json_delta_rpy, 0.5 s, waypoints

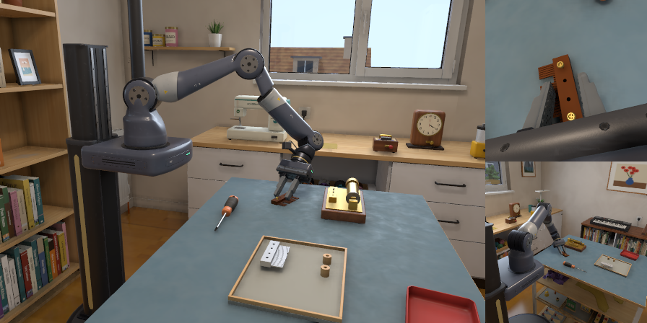R 544 20 19, -25 -72 -65, -94 33 -1, 31. Base. Camera 779 -1085 422, -31 92 -26, 95 32 2

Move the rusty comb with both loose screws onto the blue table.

{"arm": {"position": {"x": 1.3, "y": -8.2, "z": 21.5}, "rotation": {"roll": 0.3, "pitch": -0.2, "yaw": 0.1}, "grip": 0.37}, "base": {"forward": 0.2, "left": -0.3, "turn_left": 0.0}}
